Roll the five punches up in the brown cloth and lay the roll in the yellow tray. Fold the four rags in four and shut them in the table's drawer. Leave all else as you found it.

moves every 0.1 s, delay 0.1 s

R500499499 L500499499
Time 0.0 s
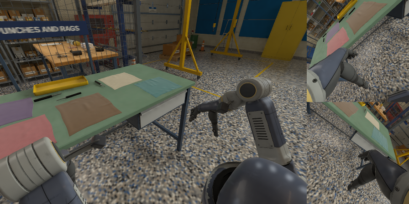C531 R551592358500600500438500578096t515488623i521606624m504606625r487607622l472604602e593601298 L440598305500600500563500422096t515512623i521394624m504394625r487393622l472396602e500599251 E462531

E510500
E534501
E567503
E599504
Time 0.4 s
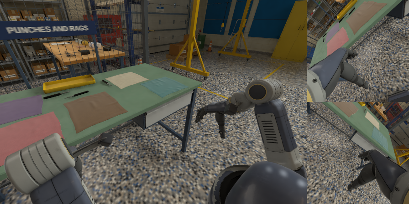C531 R567592351500600500447500585096t515488623i521606624m504606625r487607622l472604602e601601287 L450598312500600500553500415096t515512623i521394624m504394625r487393622l472396602e502598251 E469531

E621505
E627505
E617505
L499500499 E592504
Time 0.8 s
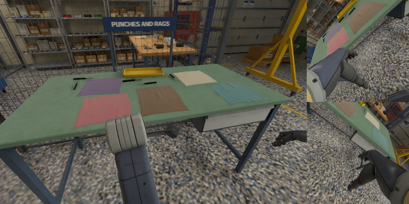C532 R620592302500600500497500600096t515488623i521606624m504606625r487607622l472604602e617600229 L500597326500600500503500400096t515512623i521394624m504394625r487393622l472396602e514598247 E499532

E556503
hold
hold
hold
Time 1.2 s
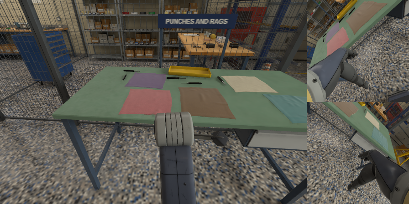C533 R633592277500600500517500599096t515488623i521606624m504606625r487607622l472604602e615600206 L519597325500600500484500401096t515512623i521394624m504394625r487393622l472396602e518598244 E510533

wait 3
L499499499
R499496499 L499497499
R499491499e500493500 L499492499e500492500
R498486499e499487500 L499486499e499486499
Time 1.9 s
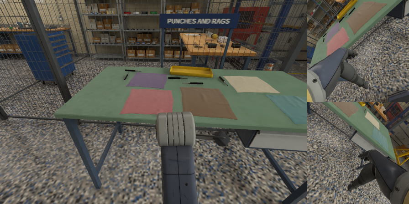C533 R633591277500600500517500599096t515488623i521606624m504606625r487607622l472604602e616599206 L519596325499600500484500401096t515512623i521394624m504394625r487393622l472396602e518597244 E510533

R498481499e499482500 L499481499e499481499
R499477499e500479500 L498477499e500479501
R499473500e502475501 L499473500e502475502
R499474500e502476501 L499474500e502476501
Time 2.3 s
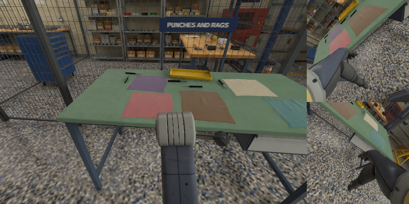C533 R632591277500600500517500599096t515488623i521606624m504606625r487607622l472604602e616598207 L519596325500600500484500401096t515512623i521394624m504394625r487393622l472396602e518596245 E510533

R499477499e501479500 L499478499e501479500
R499480499e500481500 L499481499e500482499
R499480499e500481500 L499480499e500481500
R499480499e499481500 L499481499e499481500
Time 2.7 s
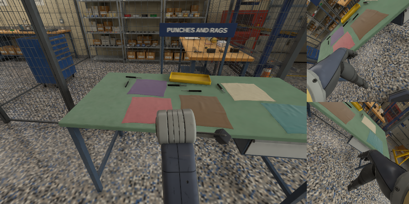C533 R632590277500600500517500599096t515488623i521606624m504606625r487607622l472604602e616597207 L519595325500600500484500401096t515512623i521394624m504394625r487393622l472396602e518595245 E510533

R498478499e500479500 L498479499e500479500
R498479499e500480500 L498479499e500479500
R499480499e499481500 L499480499e500481499
R499480500e499481500 L499481499e499481499
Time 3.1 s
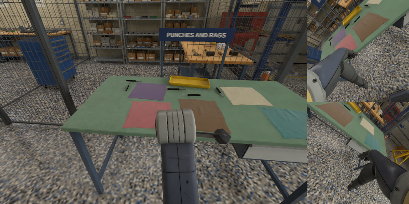C533 R632590277500600500517500599096t515488623i521606624m504606625r487607622l472604602e616598207 L519595325500600500484500401096t515512623i521394624m504394625r487393622l472396602e518595245 E510533

R499478500e500479500 L499478499e500479500
R499478499e500479500 L499478500e500479500
R499478499e500479500 L499479500e500479500
R499479499e500480500 L498480499e500480499
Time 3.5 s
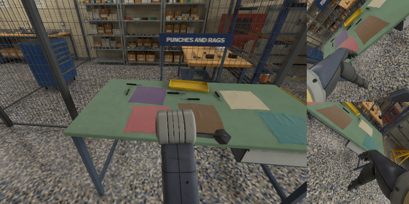C533 R632590277500600500517500599096t515488623i521606624m504606625r487607622l472604602e616599207 L519595325500600500484500401096t515512623i521394624m504394625r487393622l472396602e518597245 E510533

R498479499e500480500 L498479499e500480500
R498479499e500480500 L499479499e500480500
R499480499e499481500 L499481499e499481499
R499484499e497484499 L499485499e498484497
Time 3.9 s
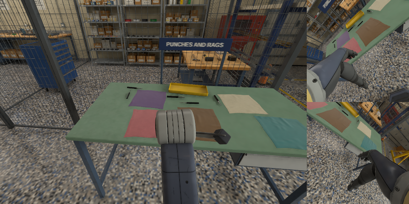C533 R632590277500600500517500599096t515488623i521606624m504606625r487607622l472604602e616599206 L519596325500600500484500401096t515512623i521394624m504394625r487393622l472396602e518597245 E510533

R499490499e497490499 L499490499e498489498
L499495499
R499498499
hold
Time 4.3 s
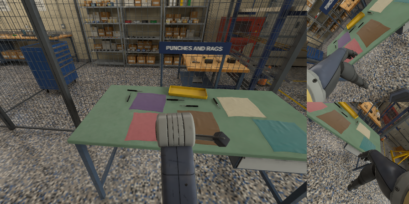C533 R633592277500600500517500599096t515488623i521606624m504606625r487607622l472604602e615600206 L519597325500600500484500401096t515512623i521394624m504394625r487393622l472396602e517598244 E510533

hold
hold
E498507
E490529
E479560
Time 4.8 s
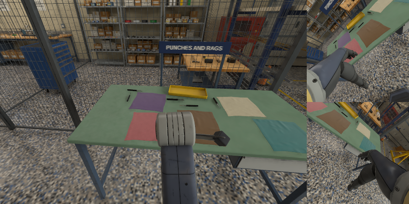C533 R632591278500600500516500599096t515488623i521606624m504606625r487607622l472604602e615599207 L518596325500600500484500401096t515512623i521394624m504394625r487393622l472396602e517597244 E510534

E470586
E467596
R498499499 E471584
E481555
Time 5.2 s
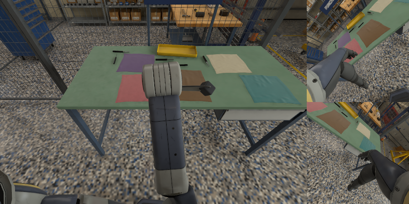C554 R625584298500600500504500600096t515488623i521606624m504606625r487607622l472604602e617592225 L507589331500600500496500400096t515512623i521394624m504394625r487393622l472396602e515590251 E503554

hold
R499499499
hold
hold
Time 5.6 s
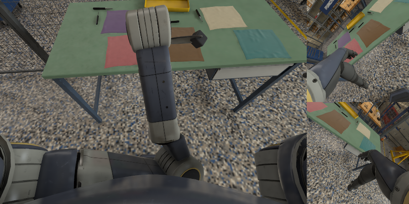C562 R622582306500600500500500600096t515488623i521606624m504606625r487607622l472604602e617590233 L502587333500600500500500400096t515512623i521394624m504394625r487393622l472396602e514588254 E500562

hold
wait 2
B504501500
B510502499
B517503498
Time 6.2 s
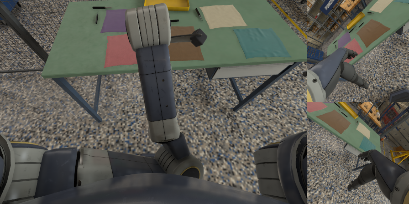C561 R622582306500600500500500600096t515488623i521606624m504606625r487607622l472604602e617590234 L502587334500600500500500400096t515512623i521394624m504394625r487393622l472396602e514588255 E500562

B524505498
B530507498
B536508497
B542508496
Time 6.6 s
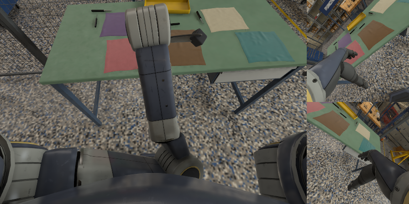C561 R622582306500600500500500600096t515488623i521606624m504606625r487607622l472604602e617590234 L502587334500600500500500400096t515512623i521394624m504394625r487393622l472396602e514588254 E500562

B547509496
B552511496
B556512495
B559512495
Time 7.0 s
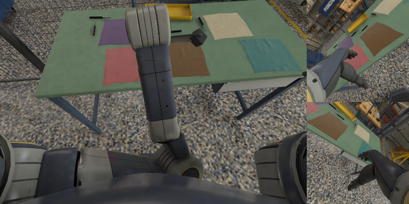C561 R622582306500600500500500600096t515488623i521606624m504606625r487607622l472604602e617590234 L502587334500600500500500400096t515512623i521394624m504394625r487393622l472396602e514588254 E500562

B561512495
B562512495
B563513494
B564513494
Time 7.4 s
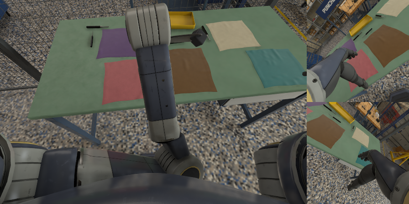C562 R622582306500600500500500600096t515488623i521606624m504606625r487607622l472604602e617590233 L502587334500600500500500400096t515512623i521394624m504394625r487393622l472396602e514588254 E500562

B563513494
B561512495
B559512495
B556512495
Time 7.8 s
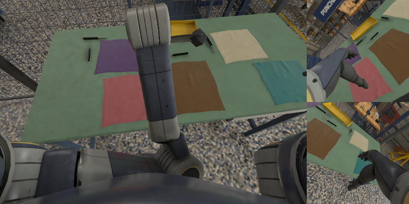C562 R622582306500600500500500600096t515488623i521606624m504606625r487607622l472604602e618590230 L502587333500600500500500400096t515512623i521394624m504394625r487393622l472396602e515588250 E500562

B552511496
B548510496
B543509496
B537507497
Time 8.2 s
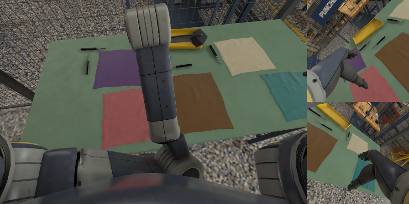C562 R622582305500600500500500600096t515488623i521606624m504606625r487607622l472604602e618590230 L502587333500600500500500400096t515512623i521394624m504394625r487393622l472396602e515588251 E500562

B531506498
B525505498
B519504498
B512502499
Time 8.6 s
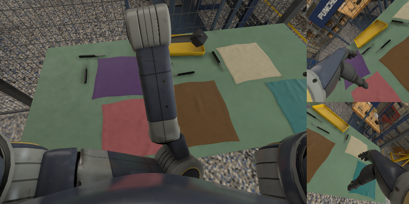C562 R622582305500600500500500600096t515488623i521606624m504606625r487607622l472604602e617590231 L502587333500600500500500400096t515512623i521394624m504394625r487393622l472396602e515588252 E500562

hold
hold
hold
E500493
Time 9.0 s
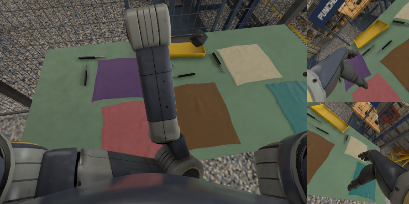C561 R622582306500600500500500600096t515488623i521606624m504606625r487607622l472604602e617590233 L502587333500600500500500400096t515512623i521394624m504394625r487393622l472396602e514588254 E500562

E500477
E500461
E500459
hold
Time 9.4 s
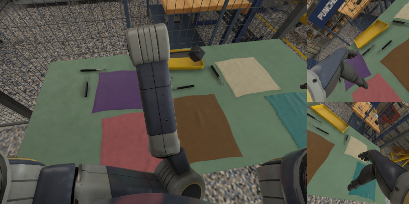C554 R622584304500600500500500600096t515488623i521606624m504606625r487607622l472604602e617592231 L502589331500600500501500400096t515512623i521394624m504394625r487393622l472396602e514590251 E500555

hold
hold
hold
hold
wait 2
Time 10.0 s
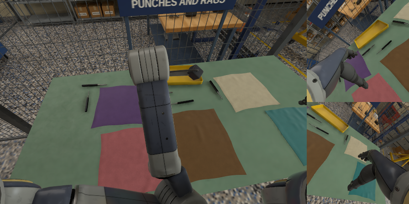C552 R622585303500600500500500600096t515488623i521606624m504606625r487607622l472604602e617593230 L502590331500600500501500400096t515512623i521394624m504394625r487393622l472396602e514591251 E500552

hold
Li501500500r500505501
Lm501500500r500528499l501515506
Li502500500m502500500r501560477l505546502
Lr502559452l507563477
Lr504534448l506547454
